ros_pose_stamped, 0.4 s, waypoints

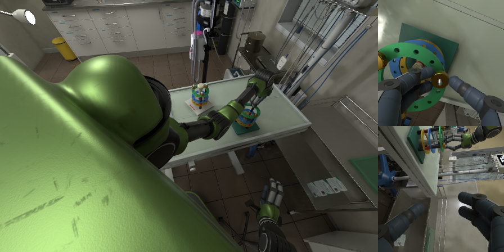R 408 -72 197, 90 40 -17, 16 7 99, 49, tips 0 -34 145, 12 33 146, -12 33 146. L 775 261 168, 0 0 -100, 99 -15 0, 21, tips 0 20 145, 12 -18 147, -12 -19 146. Base. Head 52 57. Camera 77 55 812, 34 43 -84, 79 -62 0
right_pose: {position: {x: 0.4081, y: -0.0725, z: 0.1973}, orientation: {x: 0.417, y: 0.641, z: 0.542, w: 0.348}}
right_gripper: {position: 0.0493}
right_thumb: {thumb_x: 0.0000, thumb_y: -0.0336, thumb_z: 0.1452}
right_index: {index_x: 0.0115, index_y: 0.0328, index_z: 0.1464}
right_middle: {middle_x: -0.0115, middle_y: 0.0328, middle_z: 0.1464}
left_pose: {position: {x: 0.7747, y: 0.2608, z: 0.1675}, orientation: {x: 0.757, y: 0.654, z: 0.000, w: 0.001}}
left_gripper: {position: 0.0212}
left_thumb: {thumb_x: 0.0000, thumb_y: 0.0198, thumb_z: 0.1453}
left_index: {index_x: 0.0115, index_y: -0.0178, index_z: 0.1467}
left_middle: {middle_x: -0.0115, middle_y: -0.0191, middle_z: 0.1463}
base: {forward: 0.0000, left: 0.0000, turn_left: 0.000}
head: {pan: 0.907, tilt: 0.987}

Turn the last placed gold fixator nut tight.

right_pose: {position: {x: 0.4080, y: -0.0722, z: 0.1973}, orientation: {x: 0.417, y: 0.641, z: 0.542, w: 0.349}}
right_thumb: {thumb_x: 0.0000, thumb_y: -0.0338, thumb_z: 0.1452}
right_index: {index_x: 0.0115, index_y: 0.0331, index_z: 0.1464}
right_middle: {middle_x: -0.0115, middle_y: 0.0331, middle_z: 0.1464}
left_pose: {position: {x: 0.7741, y: 0.2607, z: 0.1673}, orientation: {x: 0.757, y: 0.653, z: -0.001, w: 0.000}}
left_gripper: {position: 0.0020}
left_thumb: {thumb_x: 0.0000, thumb_y: 0.0072, thumb_z: 0.1417}
left_index: {index_x: 0.0115, index_y: -0.0076, index_z: 0.1442}
left_middle: {middle_x: -0.0115, middle_y: -0.0102, middle_z: 0.1446}
base: {forward: 0.0000, left: -0.0001, turn_left: 0.000}
